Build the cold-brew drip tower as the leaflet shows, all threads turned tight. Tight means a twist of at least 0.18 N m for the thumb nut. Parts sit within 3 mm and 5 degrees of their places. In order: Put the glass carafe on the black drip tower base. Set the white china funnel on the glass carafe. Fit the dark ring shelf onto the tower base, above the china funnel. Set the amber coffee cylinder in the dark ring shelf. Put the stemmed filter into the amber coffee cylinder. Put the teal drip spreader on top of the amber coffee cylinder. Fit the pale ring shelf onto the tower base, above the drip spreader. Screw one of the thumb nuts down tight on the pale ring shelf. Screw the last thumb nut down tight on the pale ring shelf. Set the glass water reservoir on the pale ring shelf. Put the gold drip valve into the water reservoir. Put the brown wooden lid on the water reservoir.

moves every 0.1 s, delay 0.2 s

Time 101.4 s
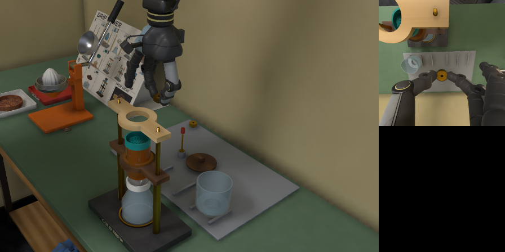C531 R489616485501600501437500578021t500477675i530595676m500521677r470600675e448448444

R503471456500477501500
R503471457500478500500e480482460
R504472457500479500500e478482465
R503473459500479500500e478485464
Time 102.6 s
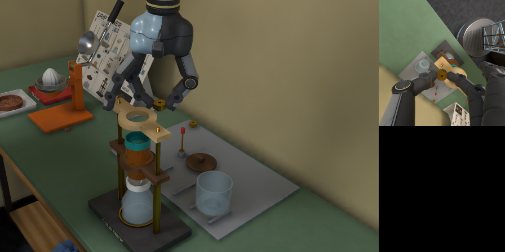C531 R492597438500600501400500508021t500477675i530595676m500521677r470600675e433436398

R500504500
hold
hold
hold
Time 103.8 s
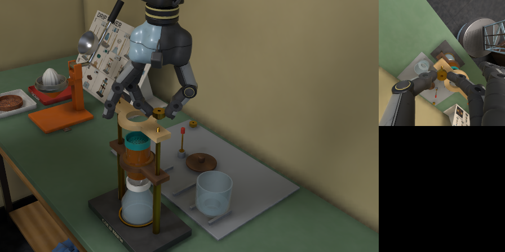C531 R492601438500600500400500508021t500477675i530595676m500521677r470600675e436438399

R500505499
R500505499
R500505500
R500505500
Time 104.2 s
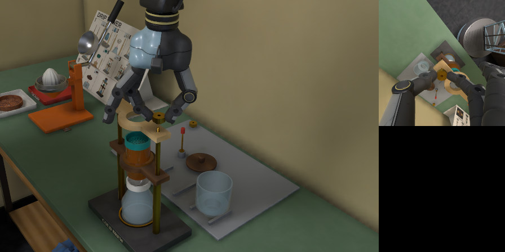C531 R492603437500600500400500508021t500477675i530595676m500521677r470600675e438439399

R500504500
R500504500
R500505500
R500505500
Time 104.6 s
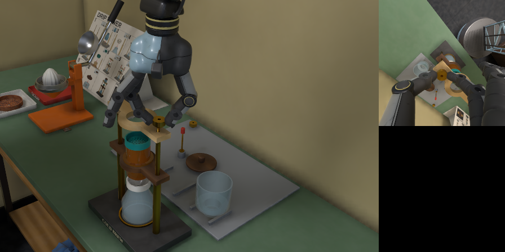C531 R492606437500600500400500508021t500477675i530595676m500521677r470600675e439440400

R500505500
R500504500
R500498500
hold
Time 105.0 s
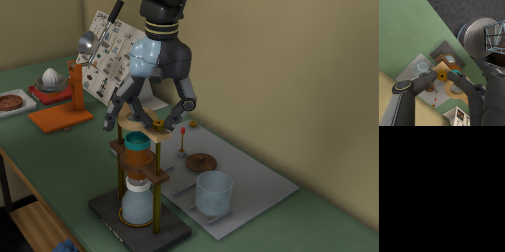C531 R492608437500600500400500508020t500477675i530595676m500521678r470600675e441441400

hold
hold
hold
hold
R500499500500521500500
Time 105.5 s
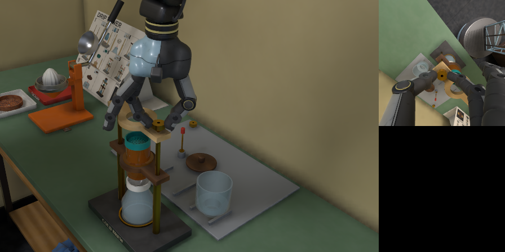C531 R492607437500600500400500508021t500477675i530595676m500521678r470600675e441441400

R500499500500544500500
R500500500499555500500
R501500500499556500500
R500500499499556500500
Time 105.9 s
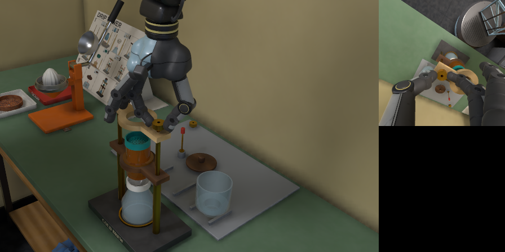C531 R492607437500600501411500546021t500477675i530595676m500521678r470600675e440440404

R500499499500557500500
R500499500500557500500
R501500500499556500500
R501499499499556500500
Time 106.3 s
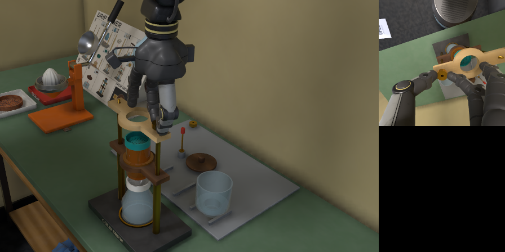C531 R492607437500600500474500597021t500478675i530595676m500522678r470600675e439437416

R501499499499557500500
R500499499500557500500
R501499499500557500500
R501499499499557500500
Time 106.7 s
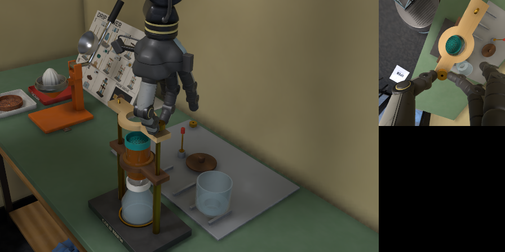C531 R492607437500600500554500584021t500477675i530595676m500521678r470600675e438436427

R500499499499556500500e496501531
R500500499499556500500
R500500499500557500500
R500500499500557500500m500489496r500499500
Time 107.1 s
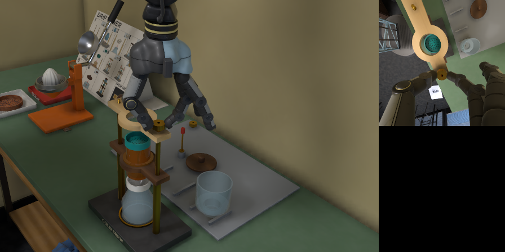C531 R492607437500600500598500518021t500477676i530595676m500521678r470600675e437436438

R500500499499557500500
R500500499499556500500
R500500500499556500500t500508497m500490497r500497501
R500500499500556500500
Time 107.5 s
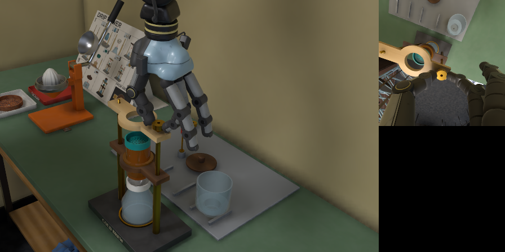C531 R492607437500600500579500439021t500476676i530595676m500520678r470598675e435438450

R500500500500554500500
R500500500499549500500
R500500500499543501500e496510528
R500500500500527500500
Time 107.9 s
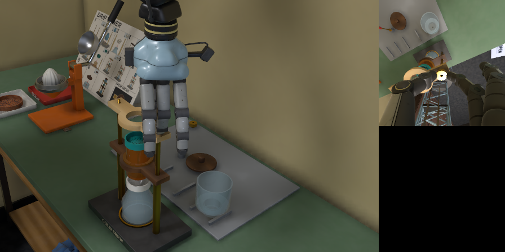C531 R492607437500600500511500401021t500476676i530595676m500520678r470596676e434440461

R500500499500511500500
hold
hold
R500500500500501500500t500507498m500492497r500499500
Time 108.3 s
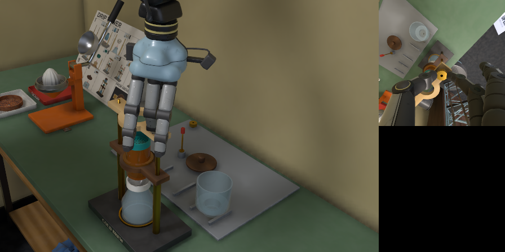C531 R491607437500600500478500402021t500477675i530595676m500520678r470596676e433443468

R500500499500502500500t500503499m500496499
R500499499500500500500t500499500m500499500r500501500
R500499500500494500500m500501500r500501500
R500499500500476500500t500499500
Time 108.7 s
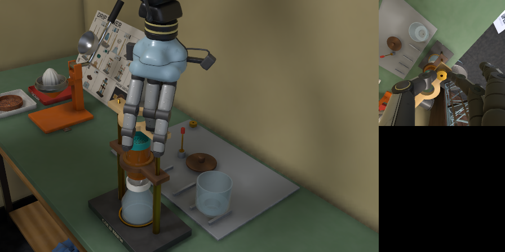C531 R491607437500600500476500403021t500476676i530595676m500521678r470595676e433443469

R500499500500457500500t500499500m500501500
R500499499500448500500t500498500m500502500
R500499499501446500500t500494500i500507497m500507500r500507497
R500499500501446500500t500492500i500518490r500517490
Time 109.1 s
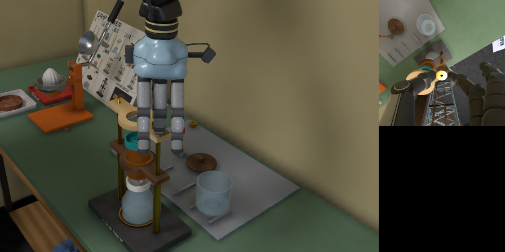C531 R492607437500600500518499402026t500474676i530595676m500523678r470596676e433441464

R500500500500446500500t500494500i500520488r500517490
R499500500500446500500t500498500i500518488r500516489
R500499500501446500500i500513490r500514490e503496476
R500499499501447501500i500509493r500511492
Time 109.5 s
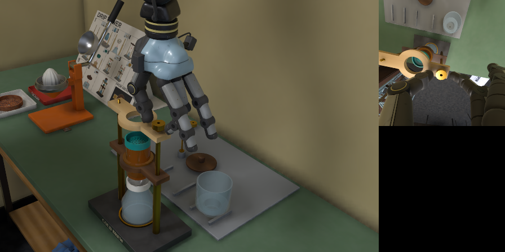C531 R492607437500600499583499444039t500467676i530612667m500529678r470611667e435438452

R500500500500447500500i500506495r500507494
R500500500500446500500
R499500500501446500500r500503498
R500500499501447500500i500501499r500505496
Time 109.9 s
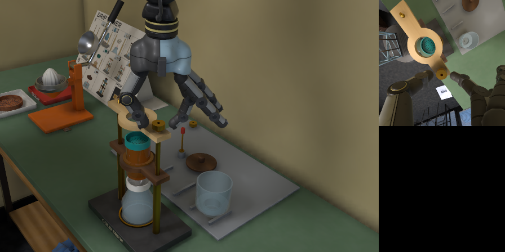C531 R492607437501600499598500519038t500468676i530623658m500530678r470622659e436436442

R500500499501447500500r500504496
R500499500500447500500r500501499
R500499500500447500500
R500500500500447500500r500503497
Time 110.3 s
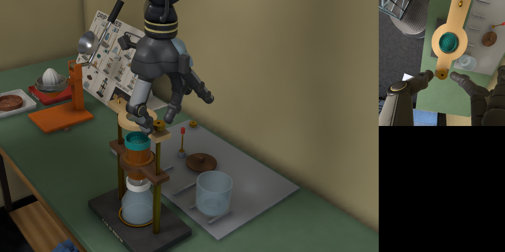C531 R492607437500600500556500583038t500468676i530624657m500530678r470624658e437436431

R500500500501446501500r500503497
R500500500501446501500
R500500500501447500500
R500500500501447500500
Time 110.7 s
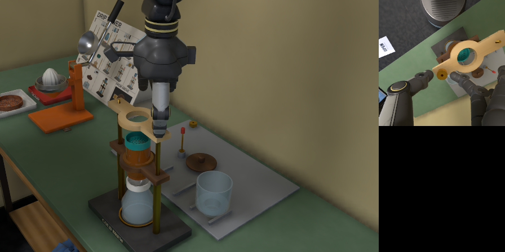C531 R492607437500600500480500598038t500468676i530624657m500530678r470623659e438436420

R500500500500447500500
R500501499500447500500
R500501500501448500500
R500501500501457500500
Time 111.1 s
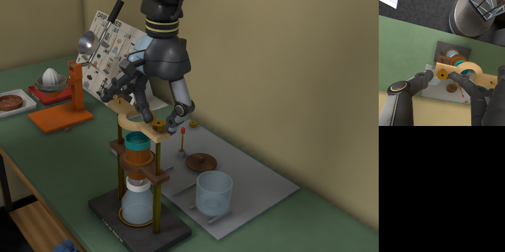C531 R492607437500600499417500556038t500468676i530624657m500530678r470622659e439438409

R500501500501469500500
R500501501500484500500
R500500500500495500500
R500500500
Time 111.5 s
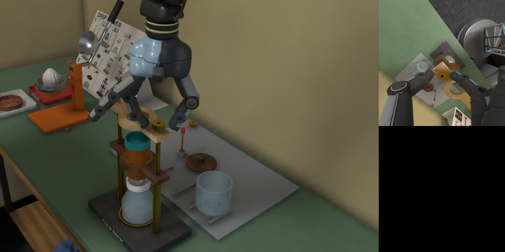C531 R492607437500600500400500502038t500468676i530624657m500530678r470622659e440442399

hold
Rt500502500m500497500r500502498
Rt500505500m500494500
R499500500
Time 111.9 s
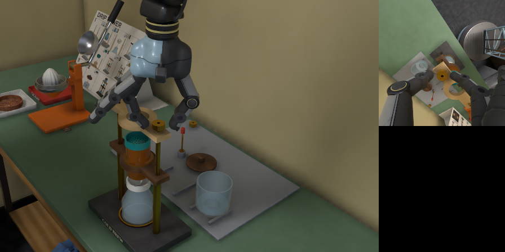C531 R492607437500600500400500501038t500468676i530624657m500530678r470622659e441442398

Rt500505500m500494500r500503497
Rt500505500m500495500
Rt500505500
Rt500501500m500496499
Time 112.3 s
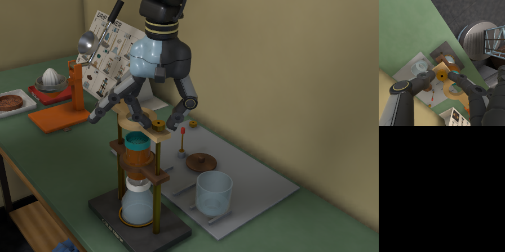C531 R492607437500600500400500501027t500473676i530624657m500523679r470621660e441442398

Rt500503499i500497503m500492497r500502499
Rt500506498i500493506m500487495r500497502
Rt500507497i500493506m500486495r500493505
R500499500500504500500t500508497i500492506m500485495r500492506
R500499500500522500500i500492506m500486495r500492506
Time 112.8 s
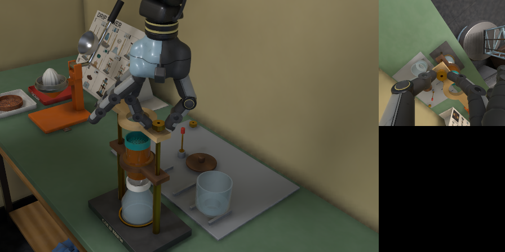C531 R491607437500600500400500501023t500476676i530622659m500522678r470621660e441442398

R500500501500541500500i500492506r500492505
R500500501500553500500i500492505r500492505
R501499500499556500500i500492505r500492505e496491533
R501499500499557500500i500492505r500492505
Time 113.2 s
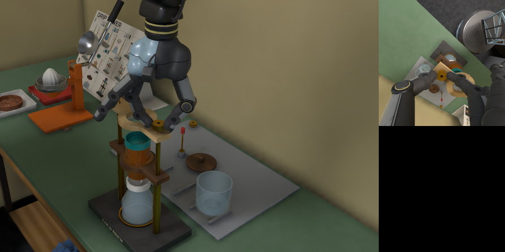C531 R491607437500600500405500531021t500476675i530613667m500521678r470611667e440440403

R501500500499557500500i500492505r500492505
R501500500499556500500i500492504r500493504
R501499499499556500500
R501500499500557500500
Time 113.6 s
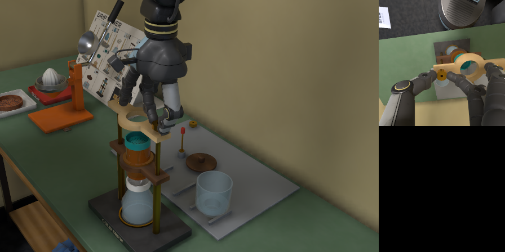C531 R491607437500600500458500591021t500477675i530603672m500521678r470602673e439437415

R500500499500557500500i500496502
R500500499499556500500
R500500499499556500500
R500500499499557500500
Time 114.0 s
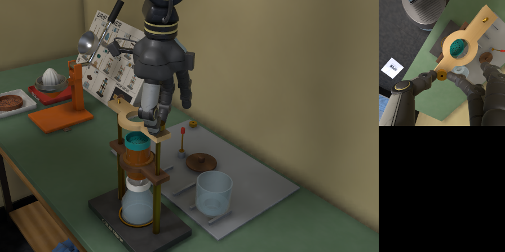C531 R491607438500600501538499592021t500477675i530597675m500521678r470598676e438436426

R500500498499557500500
R500500499499556500500
R500500499500556500500e496503530
R500500499500557500500
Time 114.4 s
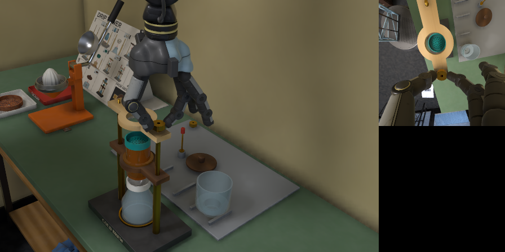C531 R492607438500600500594500534021t500477675i530595677m500521678r470598676e437436438

R500500499500557501500
R499500499499556501500
R499500499499556500500
R499500500499555500500
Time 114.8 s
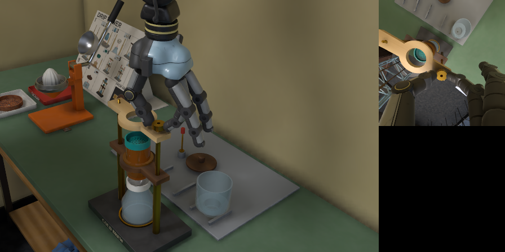C531 R492607437500600500589500454021t500476675i530594677m500520678r470598676e435438449

R499500500499554500500
R500500499499554500500
R499500500500554500500
R500500500500553500500
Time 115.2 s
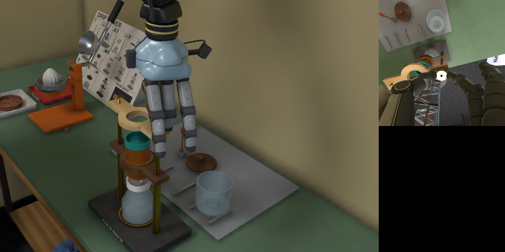C531 R492607437500600500528500404020t500476675i530594677m500520678r470598676e434441461

R500500500499552500500
R500500500499551500500
R500500500499550500500
R500500500500549500500e497516528
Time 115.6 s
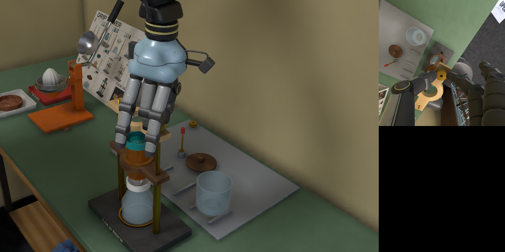C531 R492607437500600500453500412021t500476675i530594677m500520678r470598676e433445473

R500500500500548500500
R500500500499547500500
R501500499499547500500
R501500500500547500500
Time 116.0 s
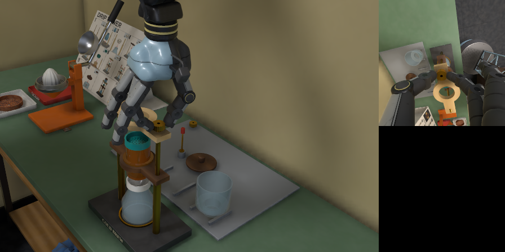C531 R491607437500600500406500465021t500476675i530594677m500520678r470598676e431451484

R501500499500543500500
R501500499500536500500e498515517
R501500499500525500500
R501500499500512500500
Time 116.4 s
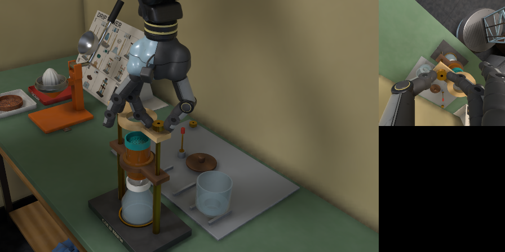C531 R491607437500600500405500531021t500477675i530594677m500521678r470598676e430457493

R501500499
R501500499500500500500
hold
hold
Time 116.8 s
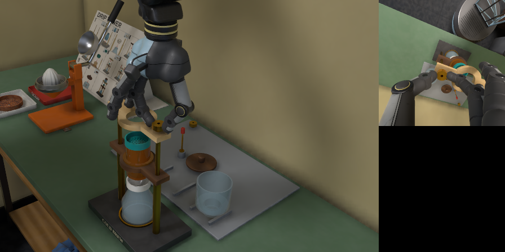C531 R491607437500600501415500552021t500477675i530594677m500521678r470598676e430460496

R501500499500501500500t500504499m500492498
R501500499500502500500t500501500m500499500
R501500499500500500500t500499500m500501500
R500499499500494500500t500499500
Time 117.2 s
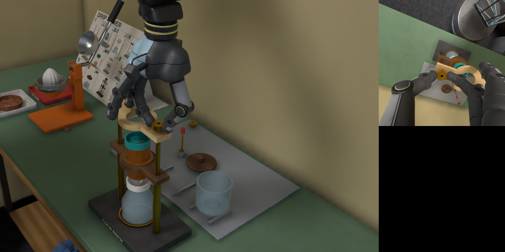C531 R491607437500600500415500553021t500477675i530594677m500521678r470598676e430460496

R500499500500479500500t500498500
R500499500500463500500m500500499
R500499499500455500500t500495500m500504499
R500499499500453500500t500493500i500515492m500507499r500513492e502485480
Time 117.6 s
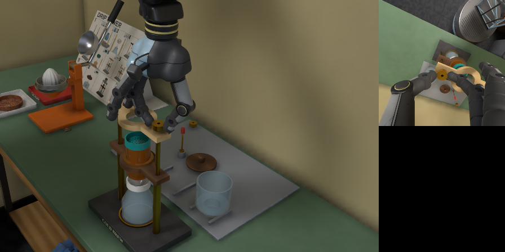C531 R492607437500600500410500543024t500476675i530594677m500523678r470598676e430459495

R500499500500453500500i500522487r500516490
R499500501500452500500t500496500i500523486m500504500r500516490
R500500500501452500500i500516489m500501501r500516489
R500500499501451500500i500510492r500512491
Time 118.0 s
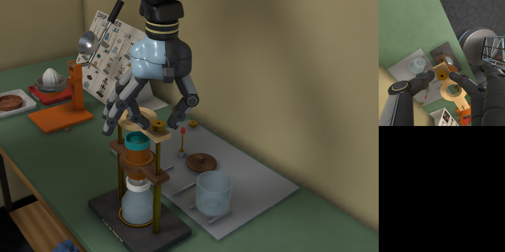C531 R492607437500600500403500477036t500470675i530606671m500529677r470606671e431452486

R500499500501450500500i500505495r500509493e503487476
R499499501500450500500i500503497
R499500500500450500500i500505496r500503497
R500500499501449500500t500500501i500503497
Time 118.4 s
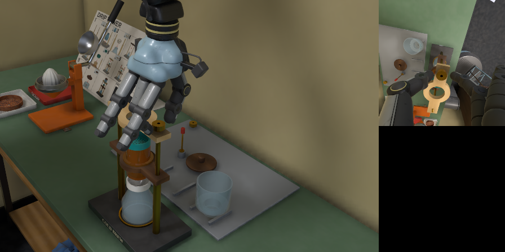C531 R492607437500600500442500419038t500468675i530621660m500530678r470622659e432446475

R500500499501448500500i500505496r500501499
R500499500501447500500i500502498
R499499501501446500500
R500499500501445500500
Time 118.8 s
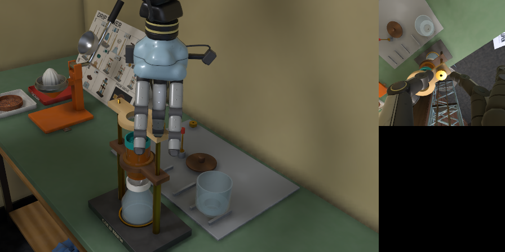C531 R492607437500600500513500401039t500468676i530623658m500530678r470625657e433441464

R500500499501445500500
R500500500500445500500
R500499500500444500500
R500499500501444500500
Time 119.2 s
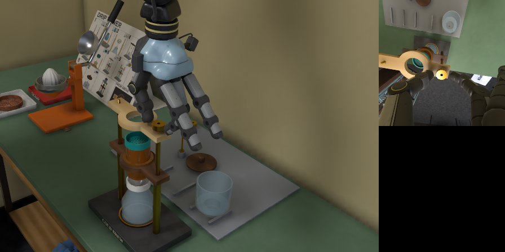C531 R491607437500600500580500440038t500468676i530625657m500530678r470625657e435438452

R500500499501445500500
R500500499501445500500
R500500500501445500500
R500500500501445500500
